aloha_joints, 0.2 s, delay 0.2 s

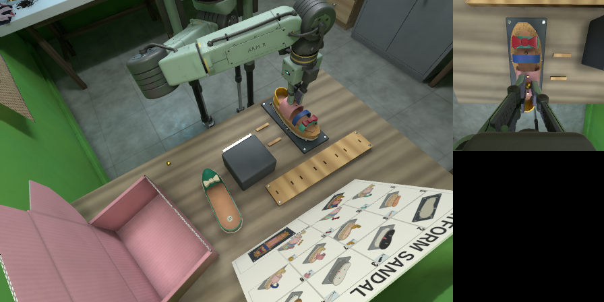R joints 41 104 -70 128 114 -97 75, 537 154 910, 0 0 -100, 28 -96 0, 10. Torso joints 581. Base. Camera 945 -101 1441, -48 2 -88, 24 96 -11
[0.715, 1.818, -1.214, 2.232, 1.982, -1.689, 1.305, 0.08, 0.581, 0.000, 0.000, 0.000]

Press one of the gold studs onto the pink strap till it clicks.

[0.715, 1.817, -1.214, 2.234, 1.981, -1.688, 1.307, 0.20, 0.582, 0.000, 0.000, 0.000]
